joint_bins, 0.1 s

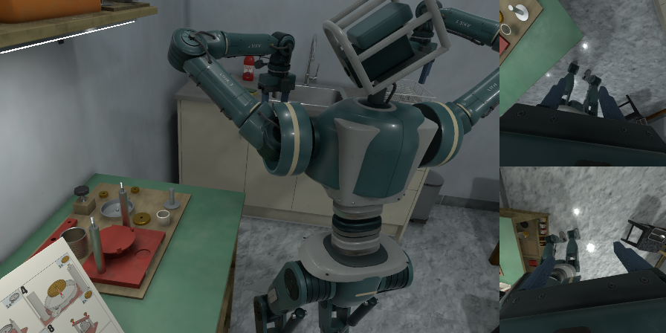R joints 7 134 27 109 -36 101 -147, 292 -297 1291, 0 0 -100, 0 -100 0, 110. L joints 136 43 -105 120 -53 89 -91, 326 145 1172, 0 0 -100, 28 -96 0, 60. Torso joints 428. Base. Camera -639 503 1533, 84 -26 -49, -25 -97 8

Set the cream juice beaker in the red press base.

128 128 128 128 128 128 128 255 126 146 123 137 120 130 129 140 128 128 128 128
